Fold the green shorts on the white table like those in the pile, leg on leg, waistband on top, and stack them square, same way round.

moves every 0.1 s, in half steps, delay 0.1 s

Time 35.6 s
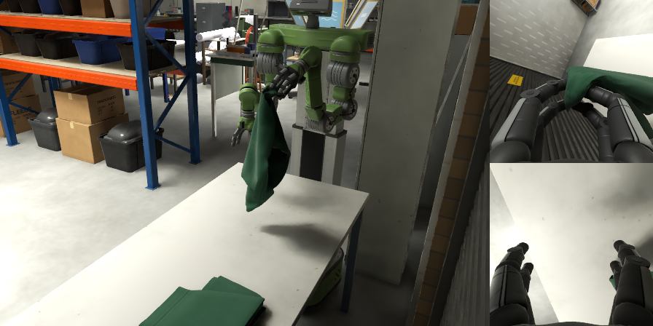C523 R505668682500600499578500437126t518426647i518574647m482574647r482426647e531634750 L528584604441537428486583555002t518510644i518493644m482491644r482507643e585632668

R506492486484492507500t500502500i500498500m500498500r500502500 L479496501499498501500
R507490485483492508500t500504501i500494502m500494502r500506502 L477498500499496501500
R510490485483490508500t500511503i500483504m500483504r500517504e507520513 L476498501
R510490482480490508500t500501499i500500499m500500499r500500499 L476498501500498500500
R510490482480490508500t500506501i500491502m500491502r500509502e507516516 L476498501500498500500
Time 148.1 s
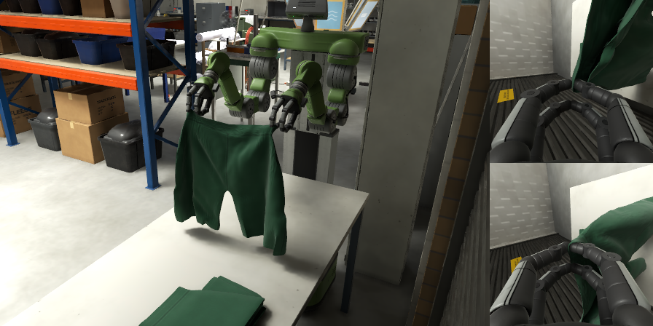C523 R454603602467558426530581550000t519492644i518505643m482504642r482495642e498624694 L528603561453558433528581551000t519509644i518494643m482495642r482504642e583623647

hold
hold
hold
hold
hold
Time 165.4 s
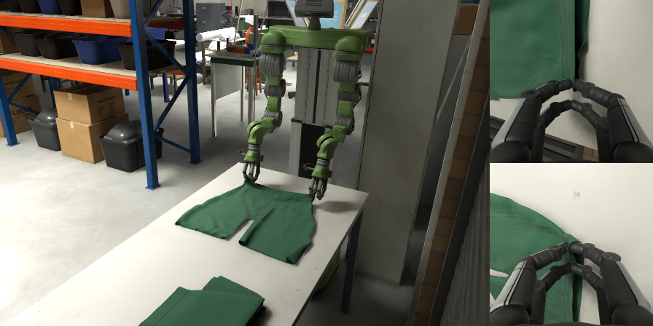C523 R509720699488596473545529584000t519492644i518505643m482504642r482495642e542667789 L585720656483595475549530582000t519509644i518494643m482495642r482504642e630661741

R501502504 L501502504
R504504507 L504504507
R505508511499500501500 L505508511499500501500
R508510514 L508512514
R508514517497500500500 L510514519499500501500
R508514517 L508512517
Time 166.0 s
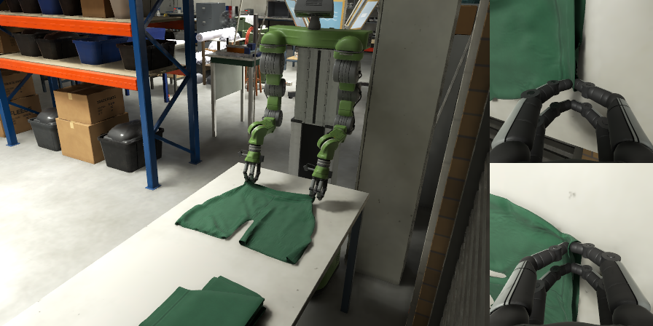C523 R510722700488595472545530584000t519492644i518505643m482504642r482495642e542667791 L586721657483595475549531582000t519509644i518494643m482495642r482504642e631661743

R508514517499500501500 L510512516499500501500
R510512516497500503500 L510514516499500501500
R508512514 L510514516
R508512514 L507512516499500501500
R507512513499500501500 L507510513499500501500
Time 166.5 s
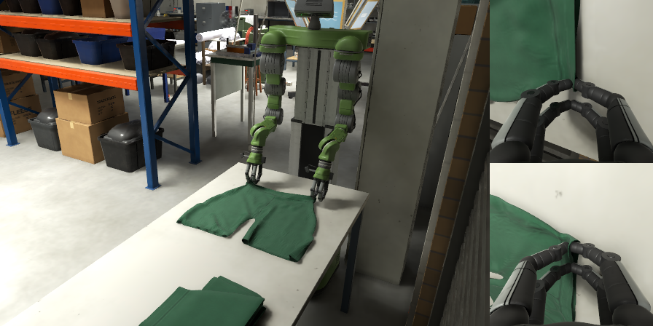C523 R512725705487595470545533583000t519492644i518505643m482504642r482495642e544666797 L588725662482595474549532581000t519509644i518494643m482495642r482504642e633660747

R504508510t500524486i500469479m500470480r500531480 L506508509499500501500i500532479r500470480
Rt500517491i500478487m500478488r500522488 L503502506t500483491i500523486m500521488r500478487
R500496503t500504498i500495498m500496498r500505498 L500498503t500496499i500505498m500504499r500496499
R500494500t500489502i500514503m500515503r500486503 L500494500t500510502i500487503m500486504r500514503
R500494500t500493502i500511503m500511503r500491503 L500494500t500508503i500489504m500489504r500511504
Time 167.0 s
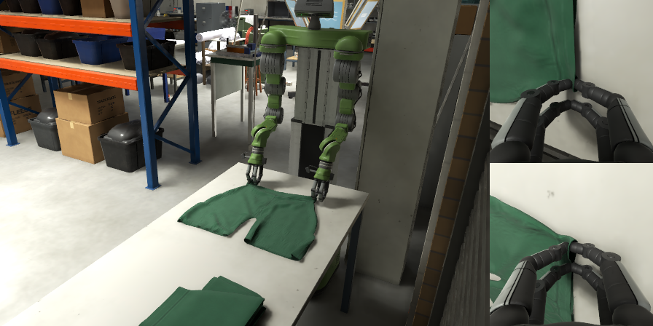C523 R513727707486594469544533583000t519492645i518505643m482505643r482495643e544666799 L589727664481594473548533581000t519509644i518494643m482495643r482505643e634659750

R500494500t500487502i500518504m500515503r500487503 L500494500t499514502i500482503m500485503r500515503
R500494500t500491501i500512502m500511502r500490502 L500494500t500508501i500489501m500490501r500510501
Rt500494500i500507501 Lt500505500i500494500r500507500
Rm500504500
hold
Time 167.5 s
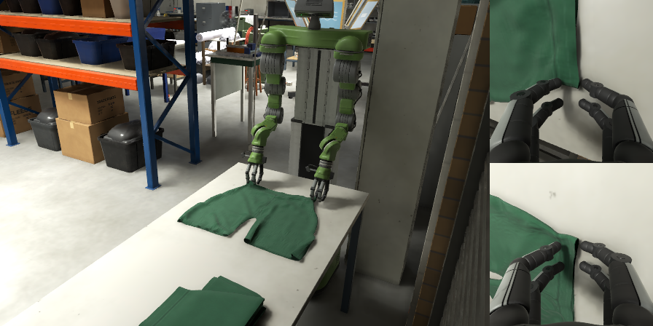C523 R513726707486594469544533583030t519477647i518523647m482522647r482479647e544665799 L589726664481594473548533581030t519523647i518477647m482478646r482521646e634659750

hold
R503490506501500499500t500499500i500501500m500501500r500498500 L503492506501500499500t500501500i500499500m500499500r500501500
R506480509503500497500t500498500i500502500m500502500r500497500 L506482509503500497500t500502500i500498500m500497500r500503500
R507470513506500497500t500498500 L507470513506500497500
R507462513509500497500t500498500i500502500m500502500r500498500 L507462513507500496500t500502500i500498500r500503500
R503454509509500497500t500498500i500502500m500502500r500498500 L504454507507500496500t500502500i500498500m500498500
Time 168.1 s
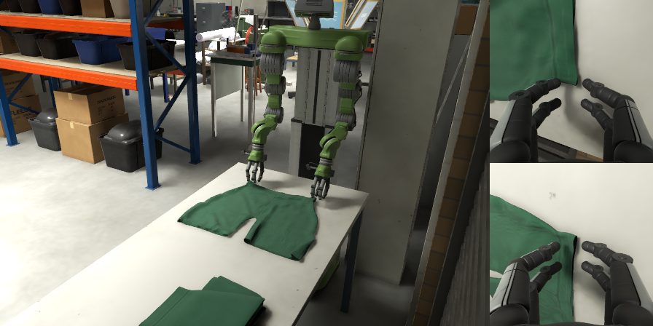C523 R514722708488595472545531584033t519476647i518524647m482524647r482475647e545665799 L590722665482595475549531582033t519525647i518476647m482475646r482525646e634658750

R499452504506502497500t500498500i500503500m500502500r500498500 L501452501506500494500t500503500i500497500m500498500r500502500
R493450504504502499500t500498500m500503500r500498500 L500450497m500498500r500502500
R491450506504502499500t500498500r500498500 L501450499503500497500t500502500i500497500m500498500r500502500
R491448506504502499500t500498500i500502500m500502500r500498500 L501450499504500499500m500498500r500502500
R490448504504502499500t500498500m500502500r500498500 L501448496503500497500t500502500i500498500m500497500r500503500
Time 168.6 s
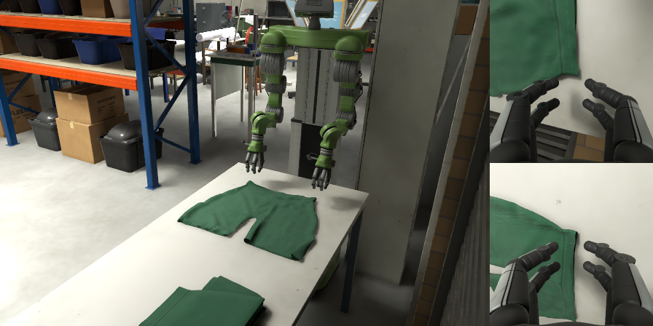C523 R514711710489596476546526585038t519473647i518527647m482527647r482473647e544664797 L591711666485596478550526583039t519528647i518473647m482473646r482527647e633656748

R487450504504502499500t500498500i500503500m500502500r500497500 L501448496503500497500i500498500
R484450504504502499500t500498500m500502500 L503448494503500497500t500502500i500498500m500498500r500502500e489500480
R482448504504502499500t500498500i500503500m500502500r500497500 L503448492503500497500t500502500i500498500m500498500r500502500
R480448503504502499500t500498500m500502500 L503448489503500497500t500502500i500498500m500498500r500502500
R479452501504502499500t500498500m500502500r500498500 L502450490504500499500t500502500i500498500m500498500r500502500
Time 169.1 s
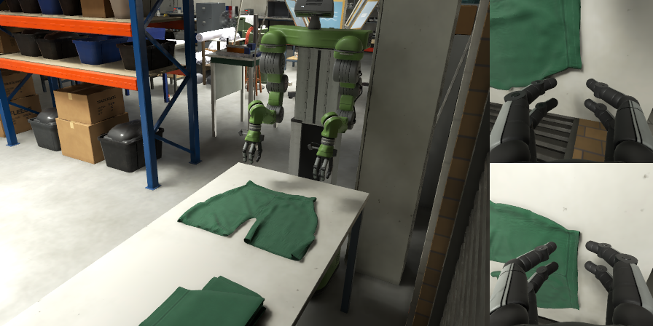C523 R510697711490597479548523585044t519470647i518530647m482530647r482470647e543661791 L591698665487597480550523583044t519530647i518470647m482470647r482530647e631654744

R482456501503502500500m500502500 L502456490503500497500
R487474501 L503472494e490502481
R496490501e499498493 L501490499e493518487
R500498500t500499500i500501500m500501500r500499500 L500498500t500501500i500499500m500499500r500501500
R497488500501502499500 L500490497e493510487
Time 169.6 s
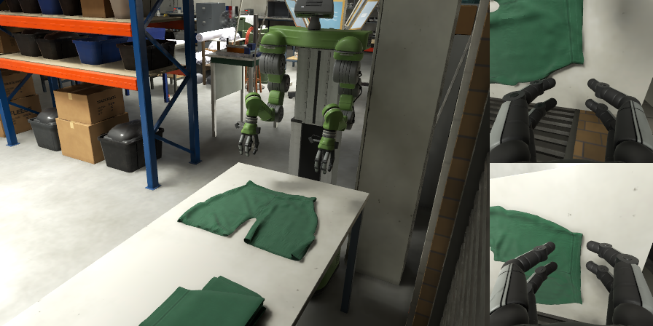C523 R506688711490598481549521584048t519468647i518532647m482532647r482468647e542659786 L592688663489598482551521584048t519532647i518468647m482468647r482532647e628654739

R492482500 L501482496e493504484
R492486500 Le493502487
L500494500501500499500
hold
hold
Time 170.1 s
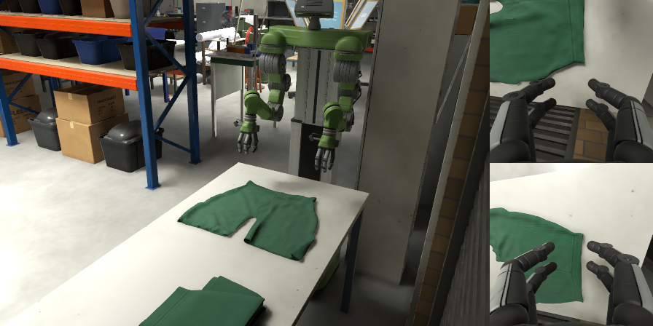C523 R505685711491598482550520584049t519467647i518532647m482533647r482467647e541657784 L592685662489598483551520584050t519533647i518467647m482467646r482533647e627655737

hold
hold
R500500503
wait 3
Re500498500 L500500503e499510499
R501500501
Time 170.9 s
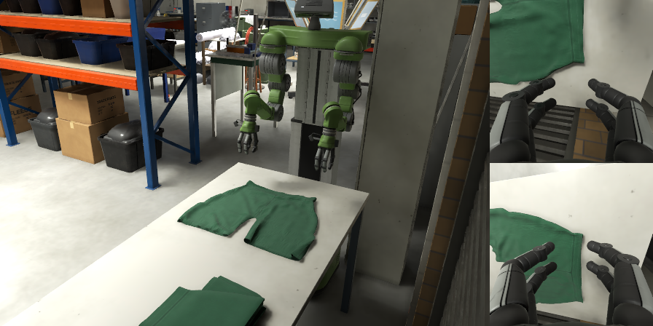C523 R505685711491598482550520584049t519467647i518532647m482533647r482467647e542657784 L592685662490598483551520584050t519533647i518467647m482467646r482533647e627655737

hold
hold
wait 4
B498498500
B491493500
B479484500
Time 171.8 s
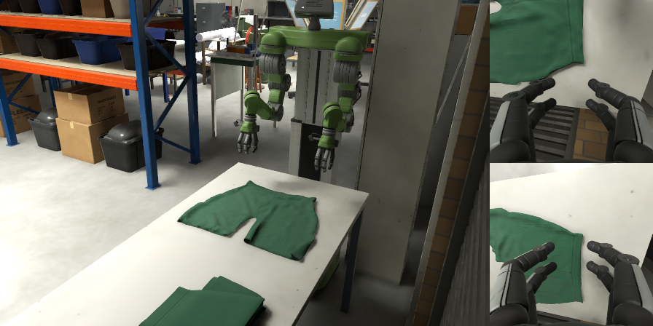C523 R505685712491598482550520584049t519467647i518532647m482533647r482467647e542657785 L592685663490598483551520584050t519533647i518467647m482467646r482533647e627656737

B468475500
B459468500
B453463500
B450461500
B452462500
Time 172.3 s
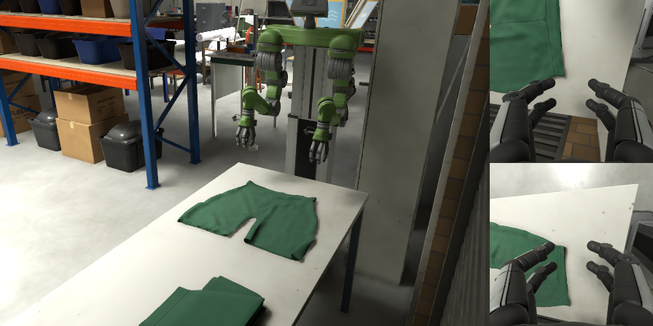C523 R502685737491598482550520584049t519467647i518532647m482533647r482467647e539657807 L589685688490598483551520584050t519533647i518467647m482467646r482533647e625656759

B456465500
R502500493501500501500 L502502493501500501500 B463471500
B472478500
B483487500
B493494501
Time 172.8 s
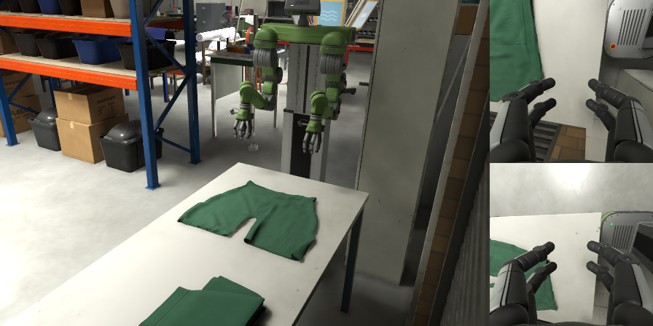C523 R498685763490598482550521584049t519467647i518532647m482533647r482467647e535657833 L585684713489598483551520584050t519533647i518467647m482467646r482533647e621656785

B498497504
B497495510
B494490518
B491485526
B488481532
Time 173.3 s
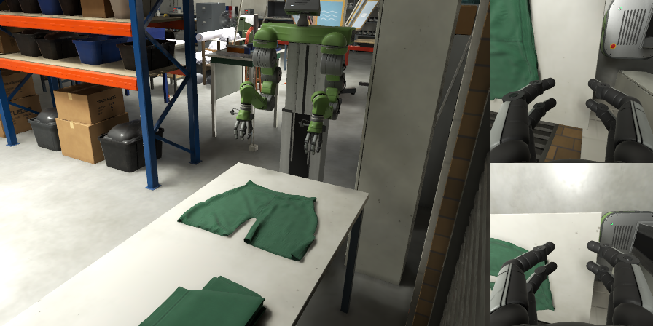C523 R499685761491598483547520586049t519467647i518532647m482533647r482467647e533657836 L588686715490598484548519586050t519533647i518467647m482467646r482533647e620656790

B486477538
B484474545
B483471551
B481467556
B480464562
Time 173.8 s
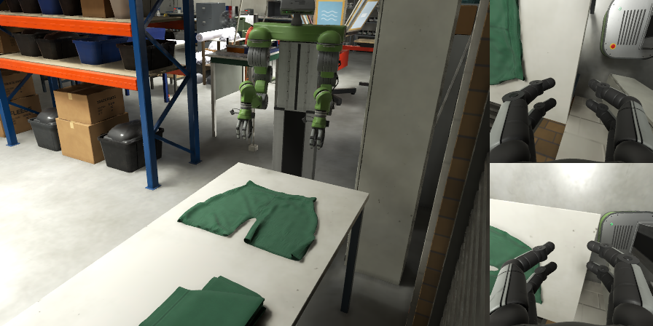C523 R501685763493598481535520592049t519467647i518532647m482533647r482467647e524657841 L595685730492598482536520591050t519533647i518467647m482467646r482533647e617656809

B478461566
B477458571
B475456574
B475454578
B474452582
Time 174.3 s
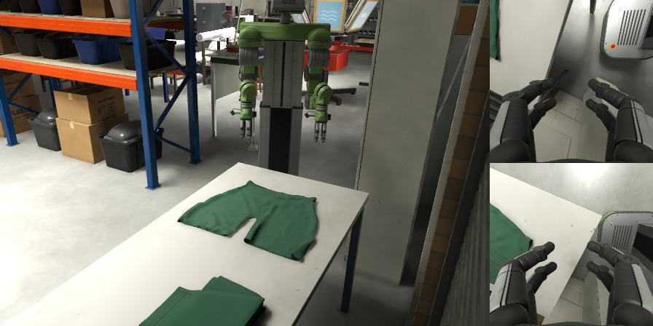C523 R504685765499598480509520598049t519467647i518532647m482533647r482467647e507657846 L604685758497598480509520598050t519533647i518467647m482467646r482533647e605656837

B473450584
B472450586
B472448587
B472448588
B472448588
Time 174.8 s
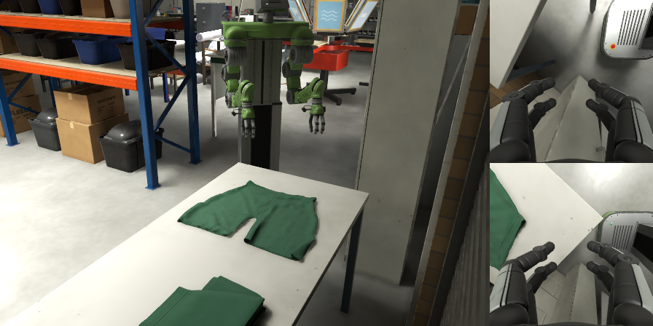C523 R507685767505598480478520596049t519467647i518532647m482533647r482467647e486657846 L604685792503598480479520596050t519533647i518467647m482467646r482533647e581656867

B472448588
B472448587
B473450584
B473451583
B474453581
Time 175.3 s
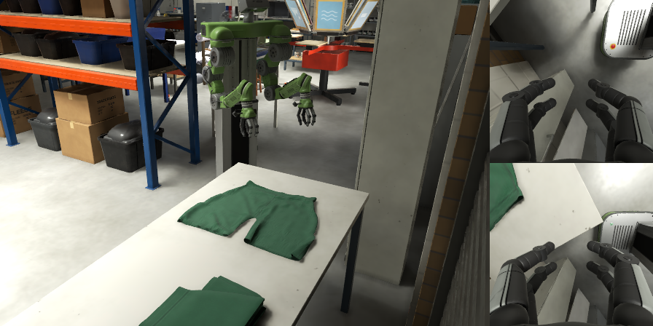C523 R509685771511598483450520584049t519467647i518532647m482533647r482467647e464657839 L593685824509598482450520584050t519533647i518467647m482467646r482533647e549656889

B475455578
B476457573
B477459568
B479462564
B481466559
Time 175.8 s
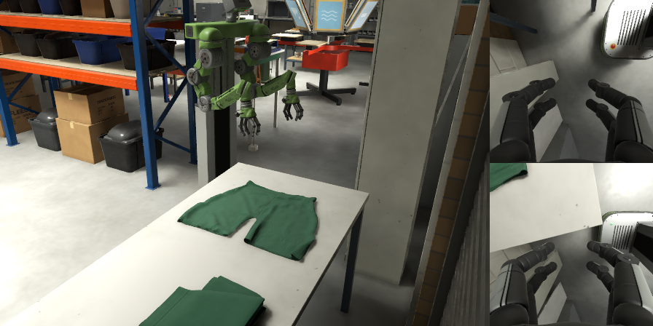C523 R510685774515598486429520567049t519467647i518532647m482533647r482467647e448657827 L577685848514598486429520568050t519533647i518467647m482467646r482533647e516656899

B482469554
B483472549
B485476543
B488479536
B490483529
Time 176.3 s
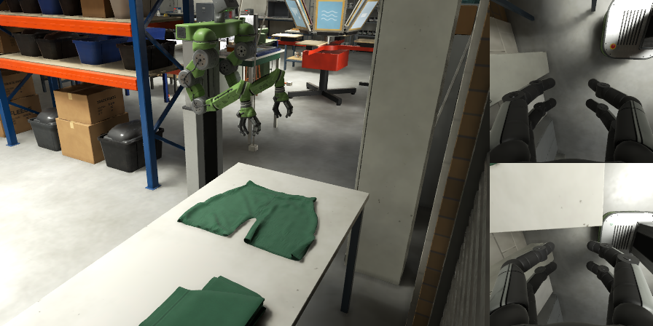C523 R510685777517598489419520555049t519467647i518532647m482533647r482467647e439657817 L564685861516598488419520555050t519533647i518467647m482467646r482533647e492656900

B492487522
B494492515
B497496508
B499497502
B499492500
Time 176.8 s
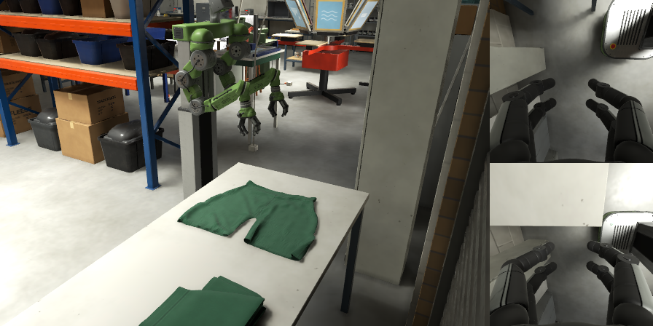C523 R510685777518598491415520548049t519467647i518532647m482533647r482467647e436657813 L557685865517598490415520549050t519533647i518467647m482467646r482533647e483656899

B497483500
B494474500
B492465500
B491458500
B490451500
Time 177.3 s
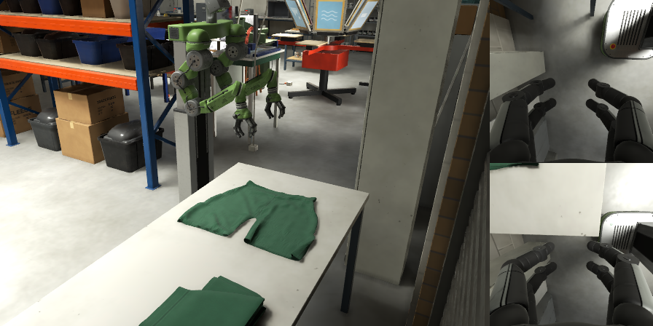C523 R502685768517598490415520548049t519467647i518532647m482533647r482467647e430657805 L550685856517598489415520549050t519533647i518467647m482467646r482533647e476656892

B488446500
B487440500
B487437500
B486435500
B486434500
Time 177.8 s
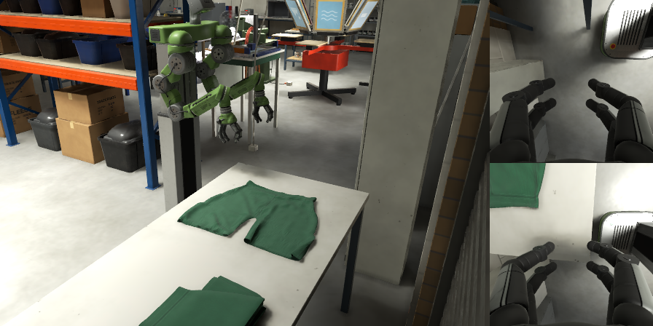C523 R482685745517598490415520548049t519467647i518532647m482533647r482467647e410657783 L529685833517598489415520549050t519533647i518467647m482467646r482533647e456656869

B486434500
B487435500
B487438501
B488442501
B488447500
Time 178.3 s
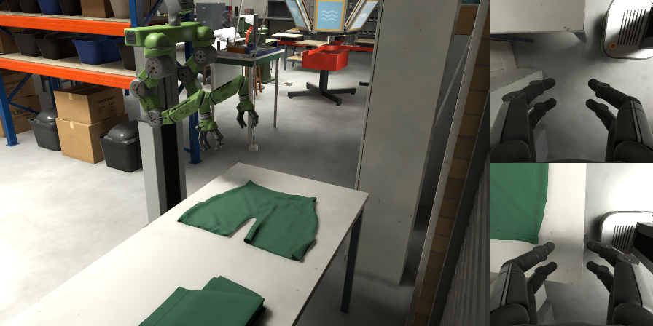C523 R458685719518598491415520548049t519467647i518532647m482533647r482467647e387657757 L506685807517598490415520549050t519533647i518467647m482467646r482533647e433656843

B490453500
B491460500
B493468500
B495476500
B497485500
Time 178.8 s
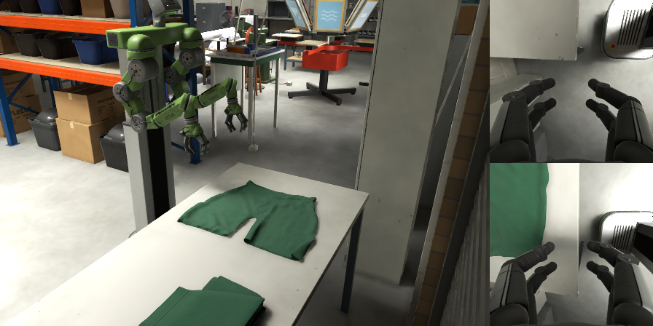C523 R444685703518598491415520548049t519467647i518532647m482533647r482467647e371657739 L491685791517598490415520549050t519533647i518467647m482467646r482533647e417656825

hold
B503496500
B511493500
B519487500
B527481500
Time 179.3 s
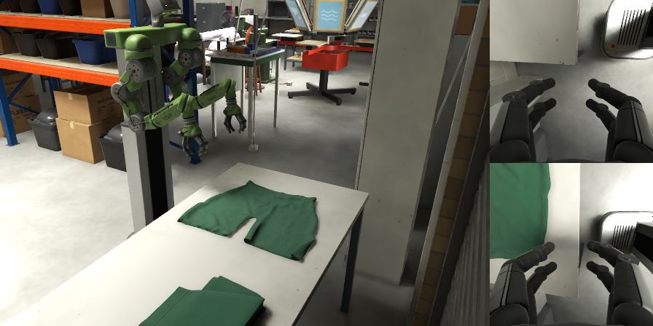C523 R443684700518598490415520548049t519467647i518532647m482533647r482467647e369657734 L490685788517598489415520549050t519533647i518467647m482467646r482533647e415656820

B534475500
B541470500
B546467500
B551464500
B554462500
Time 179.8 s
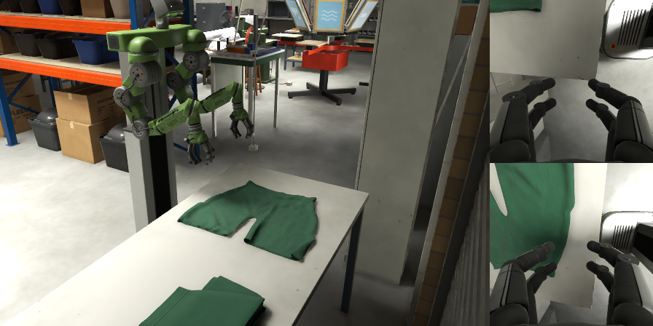C523 R454685675518598490415520548049t519467647i518532647m482533647r482467647e379657713 L501685763517598489415520549050t519533647i518467647m482467646r482533647e425656800

B557461500
B558459500
B558459500
B558459500
B556461500
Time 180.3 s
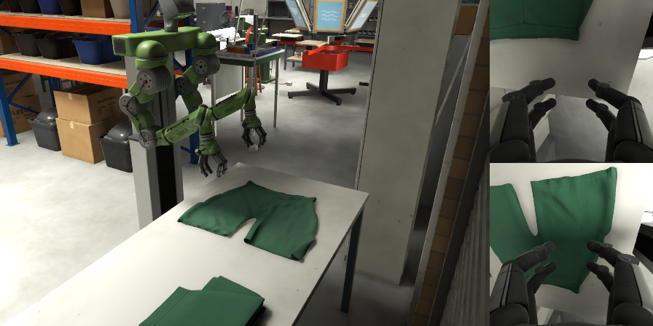C523 R468685646518598490415520548049t519467647i518532647m482533647r482467647e394657681 L516685734517598489415520549050t519533647i518467647m482467646r482533647e441656767

B552463500
B548466500
B543469500
B537474500
B530479500
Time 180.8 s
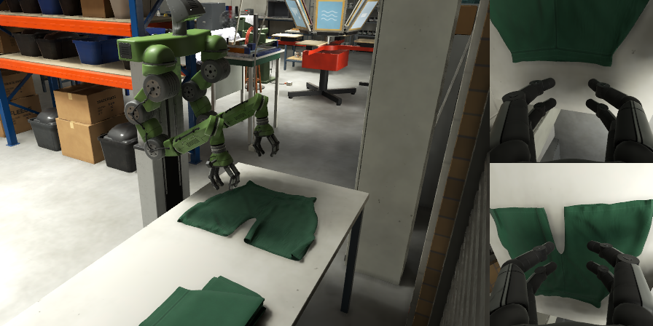C523 R483685613518598491415520548049t519467647i518532647m482533647r482467647e408657651 L531685701517598490415520549050t519533647i518467647m482467646r482533647e454656738

B523484500
B515489500
B507495500
hold
hold
